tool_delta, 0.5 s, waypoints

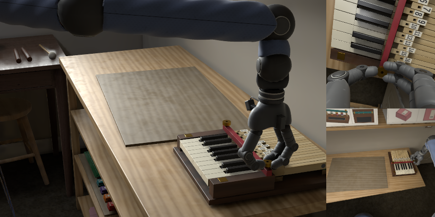R 249 637 1197, -1 100 0, 89 0 46, 10, tips 0 -17 158, 15 16 158, -15 16 159. Base. Camera 714, 0 37 93, 100 1 0

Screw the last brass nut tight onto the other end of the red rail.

R503500501500500607490t500509495i500495498m500492497 B500500500
